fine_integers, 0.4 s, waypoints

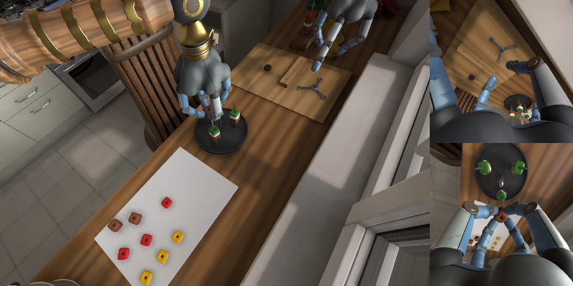R 586 -100 210, 0 0 -100, 97 -23 0, 26, tips 0 -23 178, 22 0 177, 0 22 178, -24 0 177. L 675 367 198, 0 0 -100, 98 20 0, 36, tips 0 28 179, 146 0 157, 0 -28 179, -146 0 157. Camera 904 -294 637, -44 26 -86, 66 74 -11
58602,-10000,21028,24576,19535,-25,2594,0,-2306,17783,2249,-34,17742,12,2248,17789,-2386,-31,17746,67526,36723,19805,19858,24291,19,3615,0,2803,17919,14570,-8,15740,20,-2772,17897,-14591,12,15734

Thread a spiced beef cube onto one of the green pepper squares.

58296,-9393,20308,24578,19531,-11,1116,0,-1606,17483,1469,-22,17357,-88,1273,17300,-1519,-31,17378,67504,36723,19847,19857,24292,20,3599,0,2794,17920,14646,-8,15787,20,-2780,17905,-14568,13,15770
